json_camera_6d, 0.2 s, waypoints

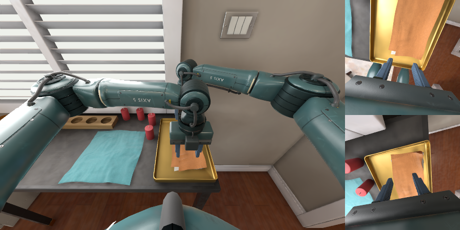R 51 7 528, 0 79 62, 100 0 -1, 52. L 50 124 378, 1 78 62, 100 -1 -1, 52. Base. Head 0 38. Camera 435, 0 -79 -62
{"right": {"position": [0.051, 0.007, 0.528], "rotation": [0.006, -0.619, 0.785, 1.000, 0.000, -0.008], "gripper": 0.052}, "left": {"position": [0.050, 0.124, 0.378], "rotation": [0.007, -0.624, 0.782, 1.000, -0.006, -0.013], "gripper": 0.052}, "base": [0.000, 0.000, 0.000], "head": [0.000, 0.664]}

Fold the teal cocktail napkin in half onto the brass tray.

{"right": {"position": [0.015, 0.004, 0.515], "rotation": [0.008, -0.619, 0.785, 1.000, 0.001, -0.009], "gripper": 0.056}, "left": {"position": [0.014, 0.120, 0.364], "rotation": [0.007, -0.617, 0.787, 1.000, 0.001, -0.008], "gripper": 0.056}, "base": [0.000, 0.000, 0.000], "head": [-0.003, 0.665]}
